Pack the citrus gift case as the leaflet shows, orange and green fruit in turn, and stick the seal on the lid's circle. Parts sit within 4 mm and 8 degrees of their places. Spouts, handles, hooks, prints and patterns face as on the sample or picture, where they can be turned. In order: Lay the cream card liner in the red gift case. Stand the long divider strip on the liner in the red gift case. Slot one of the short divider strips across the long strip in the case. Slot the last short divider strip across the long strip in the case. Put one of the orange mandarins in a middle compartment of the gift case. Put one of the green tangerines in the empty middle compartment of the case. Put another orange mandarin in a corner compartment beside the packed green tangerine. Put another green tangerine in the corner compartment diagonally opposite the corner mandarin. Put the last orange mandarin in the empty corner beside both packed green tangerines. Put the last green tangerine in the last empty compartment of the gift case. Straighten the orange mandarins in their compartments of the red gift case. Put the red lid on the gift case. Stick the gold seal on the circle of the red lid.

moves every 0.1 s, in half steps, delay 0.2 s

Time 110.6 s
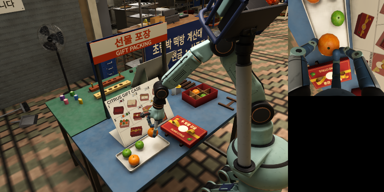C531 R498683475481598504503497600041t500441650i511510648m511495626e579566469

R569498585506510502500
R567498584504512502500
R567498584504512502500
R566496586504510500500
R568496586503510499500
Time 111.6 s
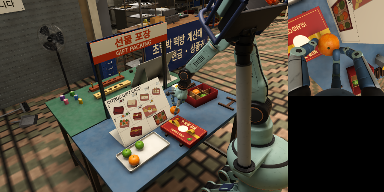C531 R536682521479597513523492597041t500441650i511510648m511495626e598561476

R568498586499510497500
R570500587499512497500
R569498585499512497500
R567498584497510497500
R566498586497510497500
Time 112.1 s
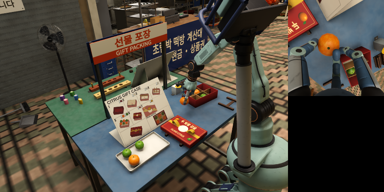C531 R554682545481597513532493594041t500441650i511510648m511495626e600562483

R567500584497510497500
R568500582499510497500
R557510571499508497500
R543522554499506497500
R524528531
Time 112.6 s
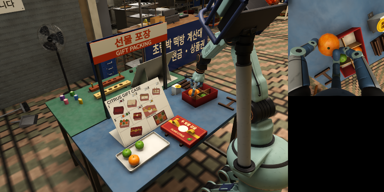C531 R574682569484598512541496591041t500441650i511510648m511495626e601568496

R510526513501502498500
R503516503
R500504500
hold
hold
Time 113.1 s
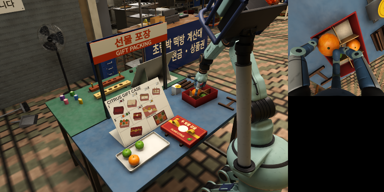C531 R577687574486598512543496590041t500441650i511510648m511495626e601571501

hold
R500506500502494501500
R501514503504488500500
R501526503505488498500
R501534503503488499500
R499534502502492501500
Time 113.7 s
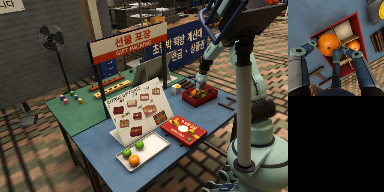C531 R577690574485598513537493592041t500441650i511510648m511495626e600572503

R500534500
R501528498
R500522500
R500512500
hold
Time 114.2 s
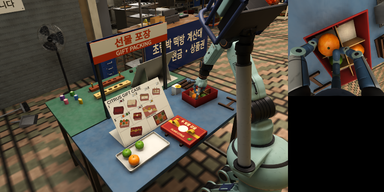C531 R577699574485598514533492594041t500442650i511510648m511494626e599575507

hold
hold
Rt500489498i504498500m498500502
Rm497500503
Rt500489498m496500504
Rt500489497m499500501
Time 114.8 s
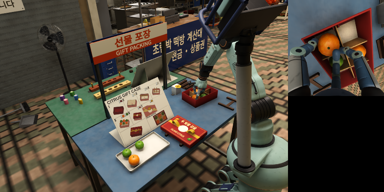C531 R577699574485598514533492594046t500435648i513508648m510494627e599575507

Rt500490497m501500499
hold
Rt500496499
Ri502501500
Rt500498500i503501500
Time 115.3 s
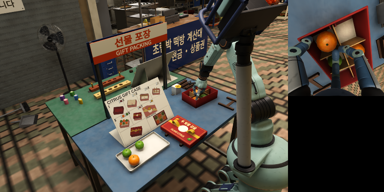C531 R577699574485598514533492594050t500426646i514507647m509494628e599575507

Ri503500500
Rt500497499
Rt500497499
R500498500
R500478500t500497500i502500500
R500456500i502499500
R500432500t500497499
R497416497500498500500t500497499
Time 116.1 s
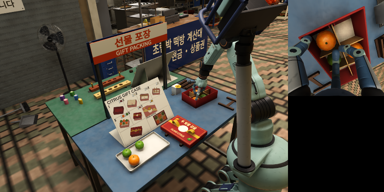C531 R577695574485598514533492594054t500425647i517506647m510494627e600573505

R483416482501488498500
R465432464503476497500
R445462445506464496500
R429490430508454497500
R425504424508448497500
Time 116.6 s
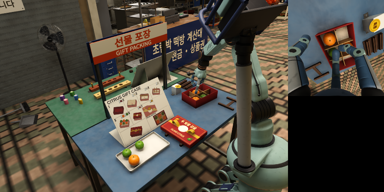C531 R570676567484598514517488598056t500422646i517505647m510494627e601565491

R424506421510446497500
R425506424510450497500
R424506423509450495500
R422506422509448495500
R425506424509448495500
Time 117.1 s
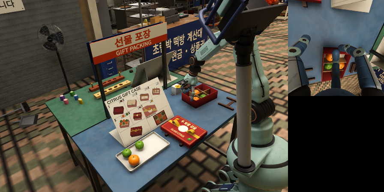C531 R550678545481597515468479593056t500422646i517505647m510494627e599562481

R425506424509448495500
R424506421507448494500
R424506423506450492500
R422506422506450492500
R422506422504448491500
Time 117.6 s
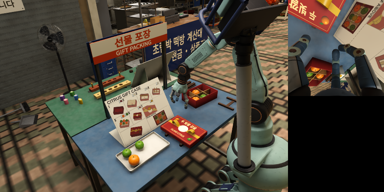C531 R529679524481597514427477565056t500422646i517505647m510494627e594562477

R424506421503448488500
R425506424501450487500
R425506424500450489500
R425506426498448488500
R425506426496448488500
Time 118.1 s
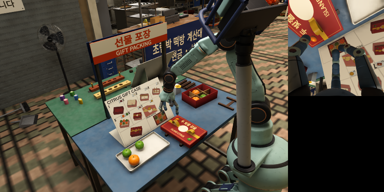C531 R509681503487599509404485522056t500422646i517505647m510494627e582566476

R425506426495448487500
R425506426493448486500
R426506426491450485500
R426508426490450487500
R426508426489450489500
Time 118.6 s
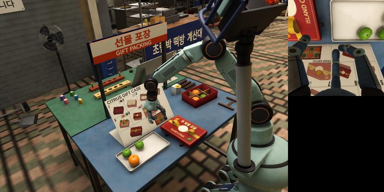C531 R486682480500600499405499468056t500422646i517505647m510494627e564576472

R428508427487450490500
R431510431486452492500
R437514437488456493500
R453532452489468495500
R471548471493480497500
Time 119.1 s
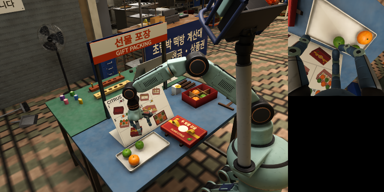C531 R470685462511599490426501433056t500422646i517505647m510494627e545594466

R486544486
R495532496499498502500
R498516499
hold
hold
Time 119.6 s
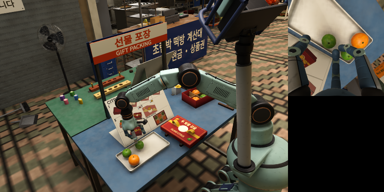C531 R466694458513598488433500426056t500422646i517505647m510494627e539603464

hold
Rt500507501i495502501
Rt500508501i495502500
Rt500508501i495501500
Rt500507500i496499499
Rt500507500i496498500
Rt500504500
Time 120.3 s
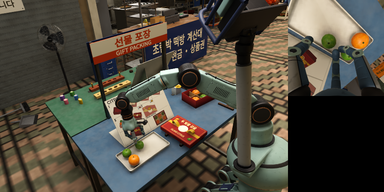C531 R466694458513599488432500426047t500430647i513507647m510494627e539603464

Ri498499500
hold
hold
R498512499
R496524498
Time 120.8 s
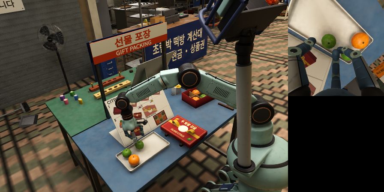C531 R466694458512599488432500426042t500435647i509505647m510494627e539603464

R496532498
R496534498
R500534500
R502530501
R504520506
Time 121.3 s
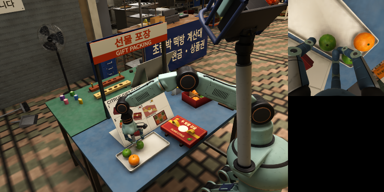C531 R465703458513598488432500426042t500435647i509505647m510494627e537607464

R505510509
R504504506i499499499
hold
hold
hold
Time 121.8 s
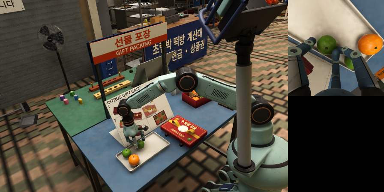C531 R466705459513599488432500426041t500435647i509505646m510494627e537607465

Rt500511501
Rt500512501
Rt500512501
Rt500512500i500498500
Rt500512500i500495500
Rt500512500i499493499m501500499
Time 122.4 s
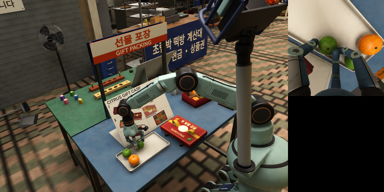C531 R466705459513599488432500426037t500443648i509508647m510494627e537607465

Rt500512499
Ri497491497m500499499
Ri496491497m500498500
hold
hold
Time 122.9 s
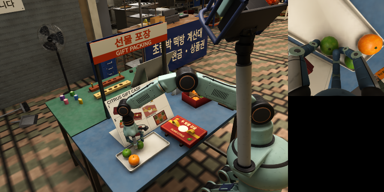C531 R466705459513599488432500426037t500446647i510509648m511494626e537607465

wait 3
R500484500
R500460500
R499430502
R508412508
R528422531503498503500
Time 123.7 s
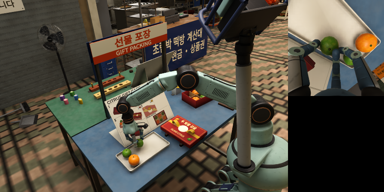C531 R466694459512599488432500426037t500446647i510509648m511494626e539604465

R553444556507496509500
R567468573509494510500
R573484580511494511500
R574496582511496511500
R573498580511496511500
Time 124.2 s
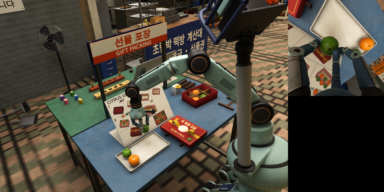C531 R480684475505600495435499424037t500446647i510509648m511494626e555584471

R575498581511494511500
R573496580511494511500
R573496580511496509500
R576498583511496509500
R575498581510494508500
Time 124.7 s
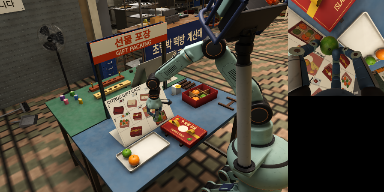C531 R500683497493600504439499421037t500446647i510509648m511494626e573571477

R573498580508494506500
R575498581507496503500
R573498580506496502500
R572498582504496502500
R574498582503496499500
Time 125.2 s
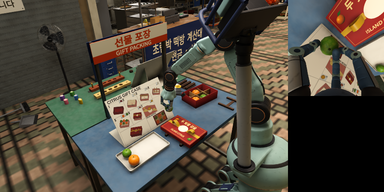C531 R520683520487599510443500418037t500446647i510509648m511494626e586566480

R574498582502496496500
R572498582502494496500
R572498582500494496500
R574498582499496493500
R574500582496496490500
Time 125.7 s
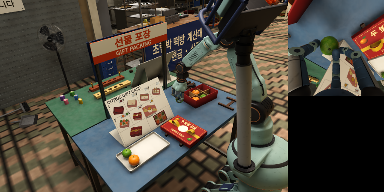C531 R540682542487599510447501415037t500446647i510509648m511494626e592566486

R572500582494496489500
R572500582494494489500
R574498582492494488500
R574498582492496488500
R572498582493496486500
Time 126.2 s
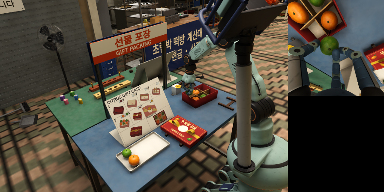C531 R560682565496600502451500413037t500446647i510509648m511494626e594571499

R572498582491496485500
R572500584490496487500
R572500582490494487500
R570502581490494487500
R559512567492496488500
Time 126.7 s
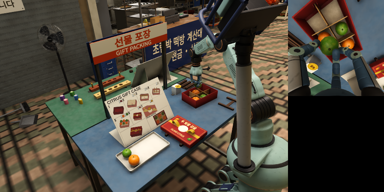C531 R580682587508599493455497411037t500446647i510509648m511494626e597584516

R546522551495498491500
R526526530498498495500
R510526513
R501516503
hold
